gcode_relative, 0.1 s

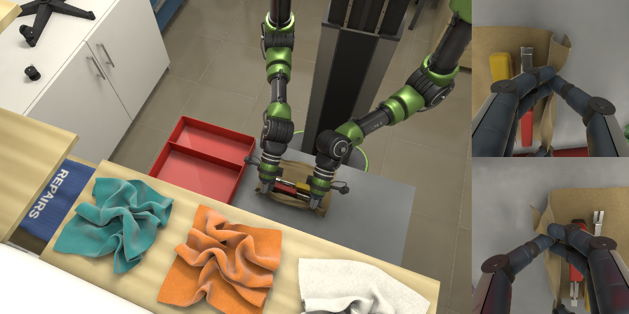R 432 -139 69, 14 0 -99, -99 1 -14, 0, tips 0 -7 144, 12 5 145, -12 5 146. L 430 24 72, 15 0 -99, 99 -1 15, 0, tips 0 6 146, 12 -3 148, -12 -5 148. Base. Camera 891 22 1183, -42 -24 -88, -37 93 -8

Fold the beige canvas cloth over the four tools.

T1 G91 G1 X-5.9 Y0.1 Z0.1 A0.1 B-1.5 C0.0 S0.0
T2 G91 G1 X-6.8 Y0.1 Z-0.4 A-0.1 B-1.3 C0.0 S0.0
